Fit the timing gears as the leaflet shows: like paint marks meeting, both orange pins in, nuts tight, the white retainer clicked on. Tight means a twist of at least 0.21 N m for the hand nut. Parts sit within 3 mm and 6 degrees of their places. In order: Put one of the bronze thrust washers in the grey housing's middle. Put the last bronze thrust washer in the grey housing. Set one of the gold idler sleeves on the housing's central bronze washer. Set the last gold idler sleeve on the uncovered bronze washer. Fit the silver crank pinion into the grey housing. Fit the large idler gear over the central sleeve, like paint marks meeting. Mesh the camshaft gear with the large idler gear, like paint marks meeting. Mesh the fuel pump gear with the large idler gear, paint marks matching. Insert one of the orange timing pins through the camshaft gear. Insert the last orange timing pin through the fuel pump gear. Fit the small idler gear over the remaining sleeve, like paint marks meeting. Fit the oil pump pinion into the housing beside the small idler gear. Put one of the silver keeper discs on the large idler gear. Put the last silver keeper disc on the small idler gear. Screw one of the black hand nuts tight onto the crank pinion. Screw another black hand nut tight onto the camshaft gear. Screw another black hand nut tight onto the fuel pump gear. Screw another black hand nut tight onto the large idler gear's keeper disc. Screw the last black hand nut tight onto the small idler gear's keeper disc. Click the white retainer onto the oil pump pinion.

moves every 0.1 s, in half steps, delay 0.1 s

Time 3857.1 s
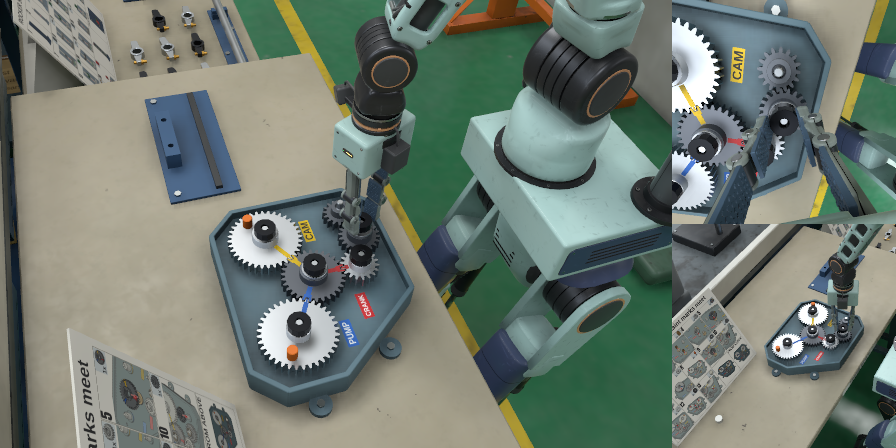C549 R524679410500600500572500570032e570535416

hold
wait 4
R500500500500500500515
R500500500500500500509
hold
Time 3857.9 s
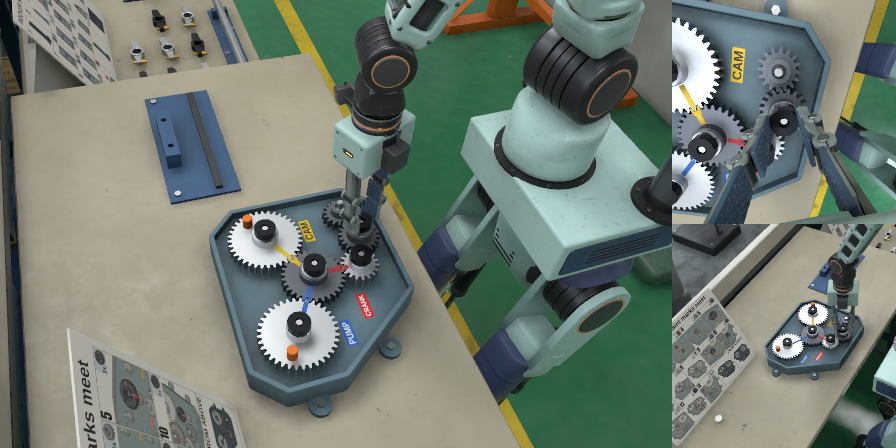C549 R524679410500600500572500570035e570535416

hold
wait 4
R500500500500500500478
hold
hold
